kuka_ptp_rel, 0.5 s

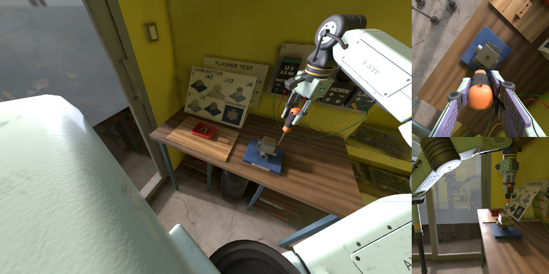R joints 34 113 -74 83 -68 107 -90, 734 109 1060, -1 1 -100, 57 82 0, 32. Torso joints 618. Base. Camera 215 56 1352, 53 50 -69, 69 -73 0

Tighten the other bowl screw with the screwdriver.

PTP_REL {A1 0.87, A2 4.28, A3 -4.62, A4 -0.11, A5 4.13, A6 -4.20, A7 62.16}
GRIP(21.6)
